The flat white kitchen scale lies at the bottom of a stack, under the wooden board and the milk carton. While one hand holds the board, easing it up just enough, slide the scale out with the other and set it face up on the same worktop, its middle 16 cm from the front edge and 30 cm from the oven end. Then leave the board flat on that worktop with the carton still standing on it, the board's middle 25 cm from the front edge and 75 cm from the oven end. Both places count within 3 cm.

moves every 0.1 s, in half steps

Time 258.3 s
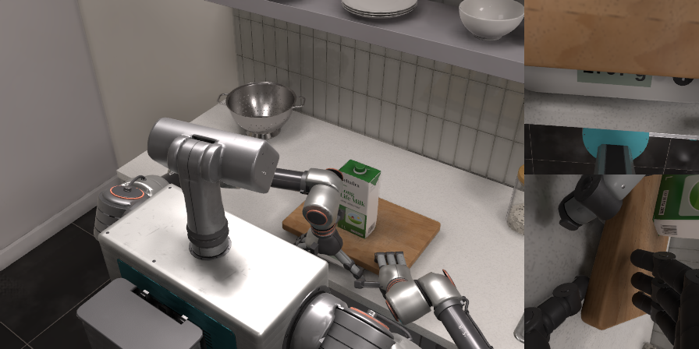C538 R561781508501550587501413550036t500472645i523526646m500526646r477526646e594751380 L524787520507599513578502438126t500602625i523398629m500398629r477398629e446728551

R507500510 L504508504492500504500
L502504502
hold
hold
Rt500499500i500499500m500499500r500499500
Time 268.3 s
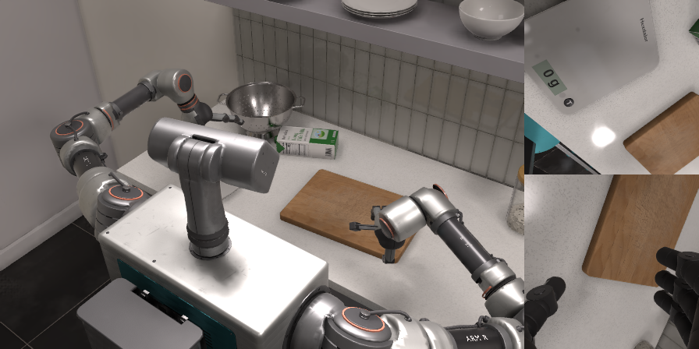C538 R559759515502579562503438579084t500447645i523548647m500549647r477549647e604727412 L448753616534594508587465535126t500602625i523400630m500398629r477398629e373704550

L500500500
L500500500
hold
R500498500
hold
Re500508504 L500498500e500508500
Re502512506 Le502514502
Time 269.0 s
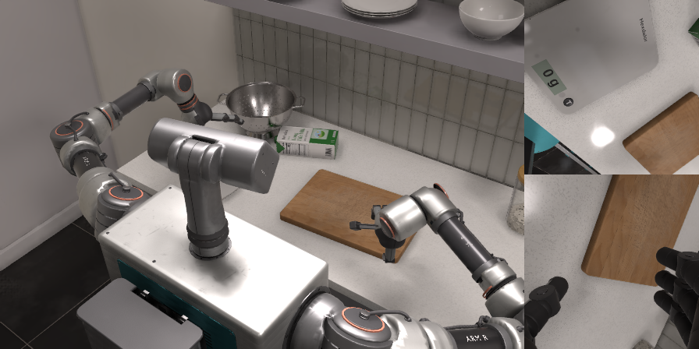C538 R559758515502579562503438579082t500449645i523548647m500549647r477549647e604728412 L448753616534594508587465534126t500602625i523400630m500398629r477398629e373704550

Re502512506 Le502516502
Re502512508 Le502518502
Re502514508 Le502522502
R500498500e503518510 Le504524502
Re503518510 Le504526504
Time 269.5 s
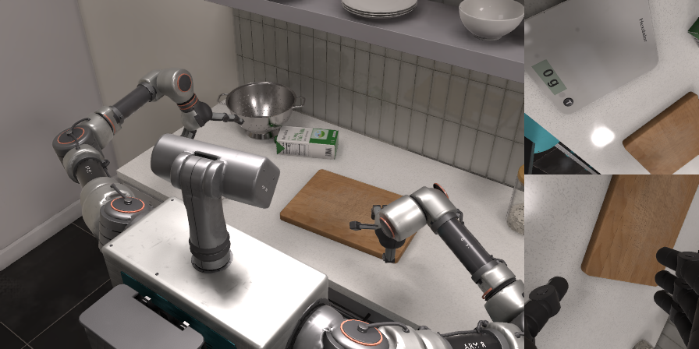C538 R559759516502579562503438579082t500449645i523548647m500549647r477549647e605732414 L448752616534594508587465534126t500602625i523400630m500398629r477398629e373710550

Re503520512 Le506530504
Re501520512 Le506530504
Re501520512 Le506530504
Re501520512 Le508530504
Re501520512 Le508530504
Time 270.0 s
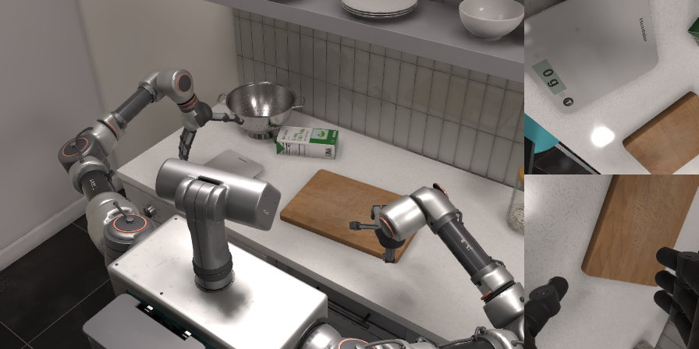C538 R559759515502579562503438579082t500449645i523548647m500549647r477549647e606738416 L448752616535593508587465534126t500602625i523400630m500398629r477398629e375718551

Re501518512 Le508528504
Re501518510 Le510528505
Re499516510 Le510526505
Re499514510 Le508522504
R500502502e500512508 Le508518504
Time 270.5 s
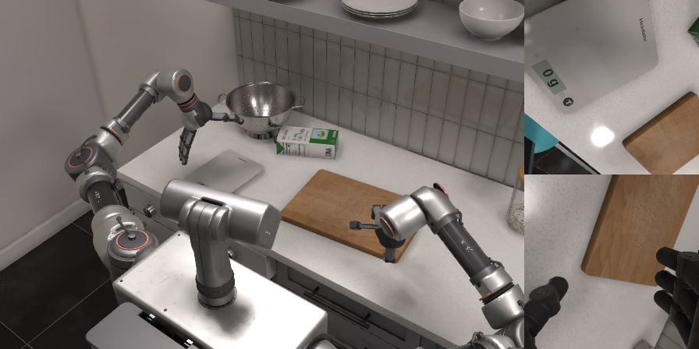C538 R559758515502579562503438579082t500449645i523548647m500549647r477549647e606743419 L448752616535593508587465534126t500602625i523400630m500398629r477398629e377726552

Re500512506 L500502500e506516502
R500502500e500508504 Le504512502
Re500504504
hold
L500502500
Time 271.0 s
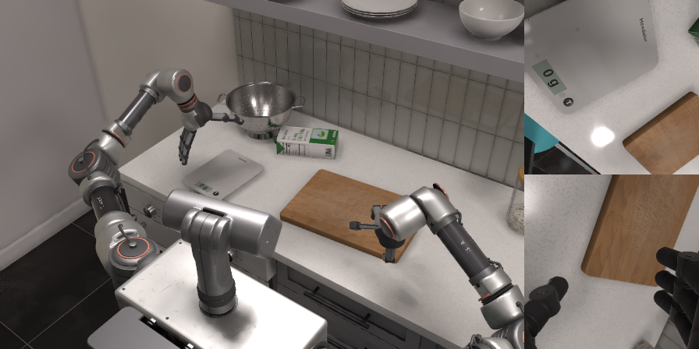C538 R559759516502579562503438579082t500449645i523548647m500549647r477549647e606744420 L448753616535594508587465534126t500602625i523400630m500398629r477398629e378729553

hold
hold
hold
B500501497
B500503486
B500505470
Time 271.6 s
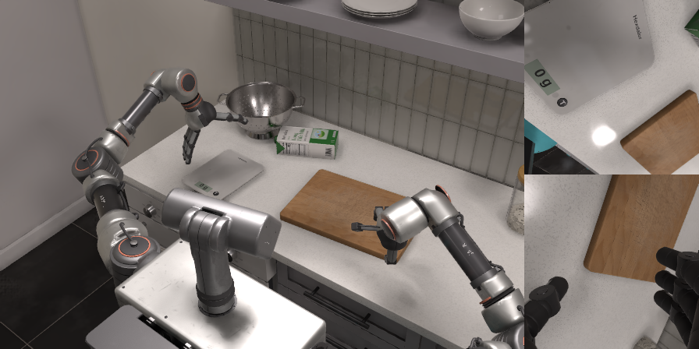C538 R561759513504579562505438579082t500449645i523548647m500549647r477549647e606744418 L453753617535593507588465532126t500602625i523400630m500398629r477398629e380729555

B500508454
B499511442
B499512437
B499511438
B498510445
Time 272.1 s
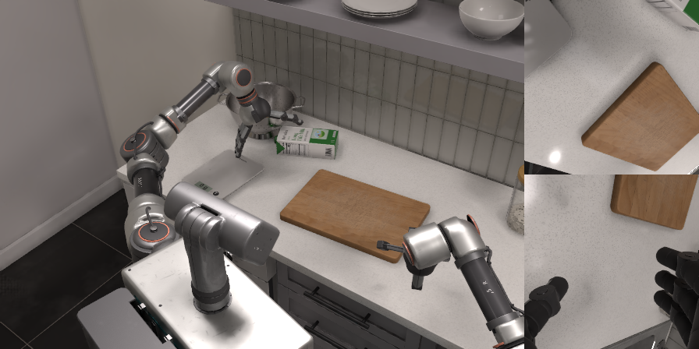C538 R575759494516579560521438576082t500449645i523548647m500549647r477549647e599745390 L490753617535594500593465513126t500602625i523400630m500398629r477398629e407729571

B498508457
B498504473
B500501490
hold
hold
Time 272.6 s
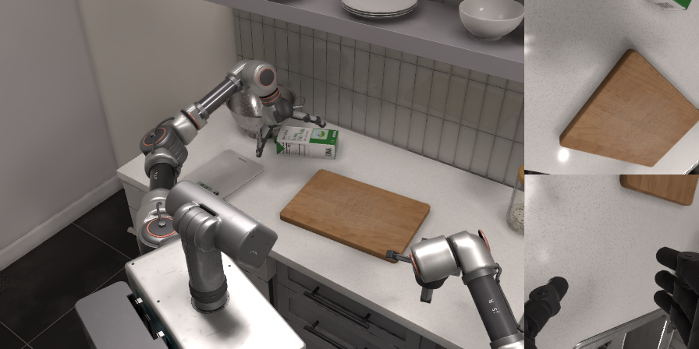C538 R579759484521579558527438574082t500449645i523548647m500549647r477549647e594745378 L506753615535594497594465505126t500602625i523400630m500398629r477398629e420729577

hold
hold
hold
hold
hold
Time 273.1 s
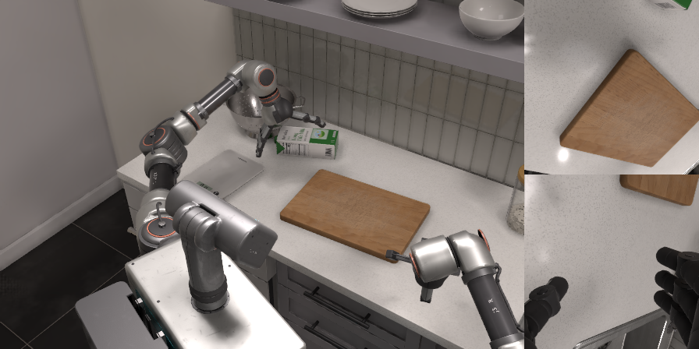C538 R579759484521579558527438574082t500449645i523548647m500549647r477549647e594745378 L506753615535594497593465505126t500602625i523400630m500398629r477398629e419729576

hold
hold
L500500504498496498500t500497503i500504502m500504502r500504502
L501502510498488498500t500492508i500510506m500510506r500510506
L503504516496480496500t500489511i500513509m500513508r500512508
L505504522494474494500t500488510i500512508m500513508r500513508
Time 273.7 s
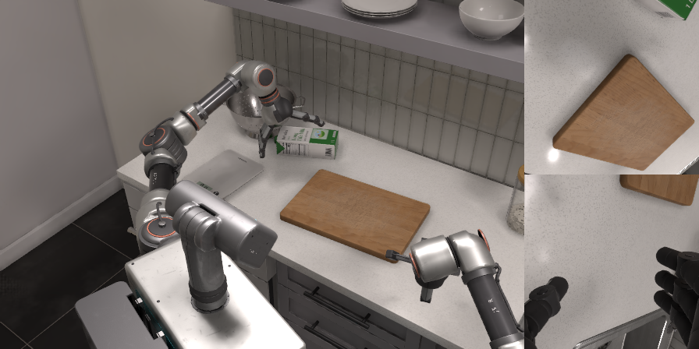C538 R579759484521579558527438574082t500449645i523548647m500549647r477549647e594745378 L506753617537593498592463514126t500597630i523408635m500406634r477406634e419729576

L504504526492468494500t500486510i500510507m500512508r500511507
L504504526492466494500t500484511i500512508m500511508r500510507
L504506526492466492500t500486509i500513507m500511508r500512508
L504506526492466492500t500486506i500512505m500512506r500512506
L504506526492466492500t500491504i500507503m500507504r500507504
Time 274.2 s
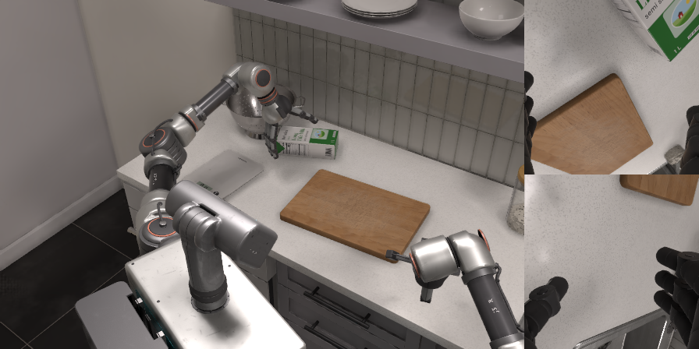C538 R579759484521579558527438574082t500449645i523548647m500549647r477549647e594745378 L508755624543590504580459545126t500579643i523425646m500422645r477422645e419730576

L506506526492466494500t500496502i500504501m500507502r500506502
L506504526492466494500t500502500r500504501
L506504526494466492500t500501500i500501500
L504506526494468492500t500497500
L504506526492468494500t500496501i500502500m500502500r500502500
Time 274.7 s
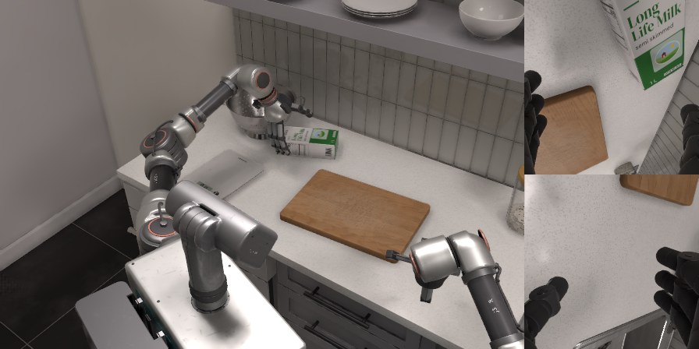C538 R579759484521579558527438574082t500449645i523548647m500549647r477549647e594745378 L509756631547588512560459568126t500576645i523429647m500429647r477429647e419731576

L504504526492466494500t500498500i500499500m500500499r500499500
L506504526494466492500i500499500m500499500r500499500
L506506526494466492500r500499500
L506506528492468494500m500499500
L508512535494476496500
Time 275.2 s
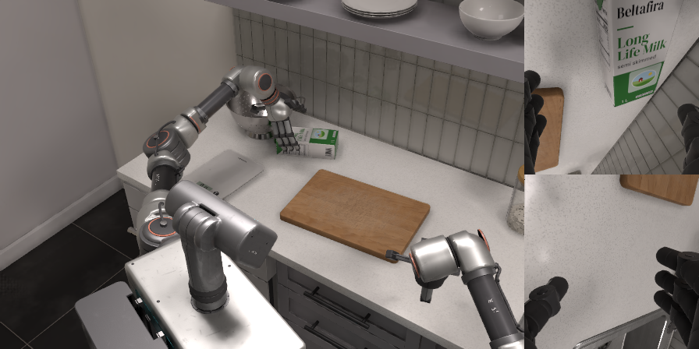C538 R579759484521579558527438574082t500449645i523548647m500549647r477549647e594745378 L511757640548585522529462588126t500573645i523428647m500428647r477428647e422731577

L514516541496482496500
L517520545498490498500
L517522545
L514518535
L509510523
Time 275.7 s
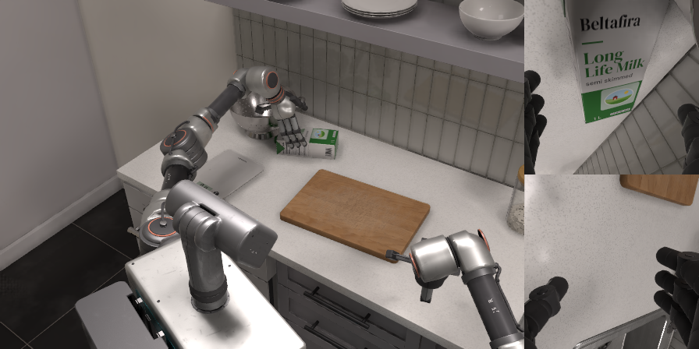C538 R579759484521579558527438574082t500449645i523548647m500549647r477549647e594745378 L515763651547585523521463591126t500573645i523428647m500429647r477429647e434732577

L503504512
hold
hold
L504506502498498502500t500497500i500502500m500503500r500503500
L510514505494498502500t500495500i500505500m500505500r500505500
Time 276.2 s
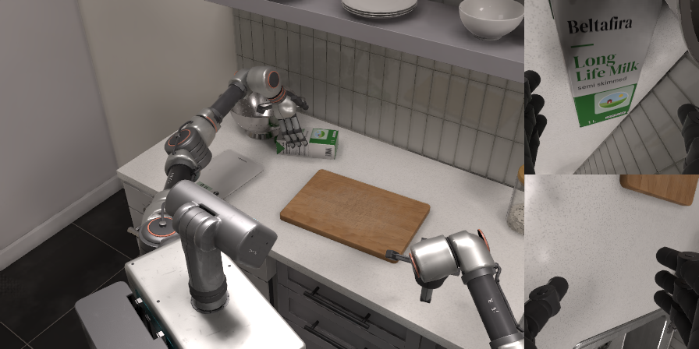C538 R579759484521579558527438574082t500449645i523548647m500549647r477549647e594745378 L516764653547585523521464591126t500573645i523429647m500429647r477429647e437732577

L516522507490500503500
L520528507488500505500t500496500i500504500m500504500r500504500
L518532505492498506500t500497500i500504500m500504500r500504500
L510536503496500504500t500497500
L504536502t500497500
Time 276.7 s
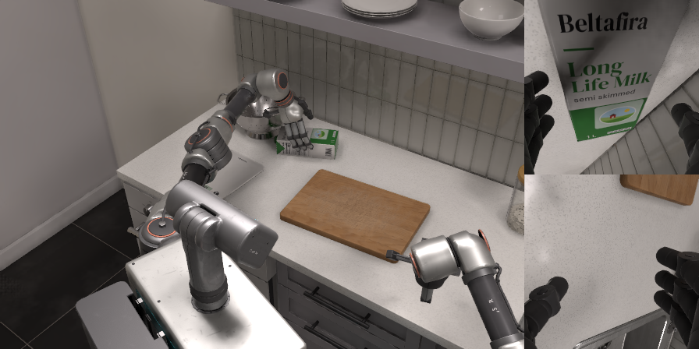C538 R579759484521579558527438574082t500449645i523548647m500549647r477549647e594745378 L520772654544588516522472594112t500567645i523436647m500437647r477437647e450731575

L502534502t500496501i500502500m500502500r500502500
L500530502500498500500t500500499i500501500m500500499r500500499
L500522500t500498500i500501500m500502500r500502500
Lt500491501i500504501m500504501r500505501
Lt500500499i500500499m500499500r500499500
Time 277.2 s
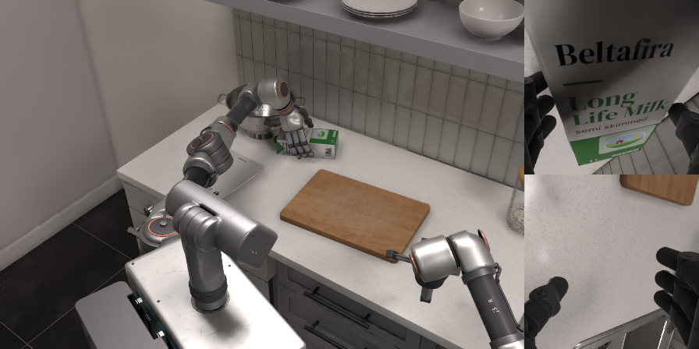C538 R579759484521579558527438574082t500449645i523548647m500549647r477549647e594745378 L520779654544589516521472594106t500563646i523438647m500439647r477439647e450734575

L500500500
Lt500504499i500498499
Lt500499500i500502500m500502500r500502500
Lt500492500i500508500m500508500r500508500
Lt500487500i500512500m500512500r500512500
Li500512500m500511500r500511500
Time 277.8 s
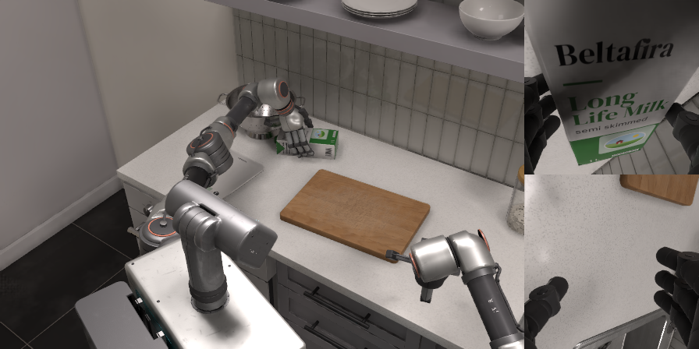C538 R579759484521579558527438574082t500449645i523548647m500549647r477549647e594745378 L520779654544589516521472594100t500560645i523442647m500442647r477442647e450734575

Lt500501500i500511500m500511500r500511500
Lt500495502i500506501m500503501r500502501
Lt500482501i500510501m500507501r500505501
Lt500468499i500512500m500509500r500510500
L500500500t500470499i500513500m500510500
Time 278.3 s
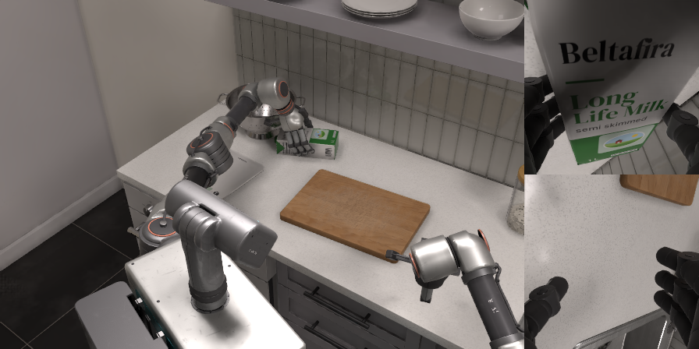C538 R579759484521579558527438574082t500449645i523548647m500549647r477549647e594745378 L520778654544589516521472594087t500555646i523448647m500450647r477451647e450734575

L500496498t500469497i500519499m500517499r500516499
L500488494i500521499m500518499r500517499
L501478486
L500468474r500517499
L498456462
